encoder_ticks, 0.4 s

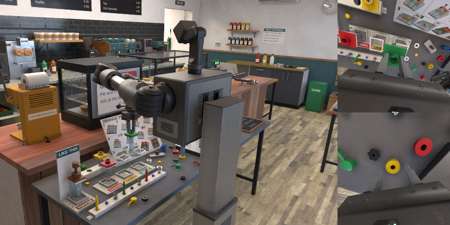R joints 74 52 -124 104 -46 -20 -87, 383 -382 46, 0 0 -100, 70 -71 0, 58. L joints 98 -6 -110 83 -71 11 3, 501 -27 267, 0 0 -100, 6 -100 0, 29. Torso joints 911. Base. Camera -675 1013 856, 62 -73 -29, -75 -66 3
2887,2638,642,3236,1522,1819,1059,58,3169,1979,802,2996,1244,2170,2086,29,911,0,0,2048

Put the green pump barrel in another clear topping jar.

2887,2636,643,3236,1521,1819,1061,58,3113,1900,781,2922,1263,2142,2097,24,911,0,0,2048
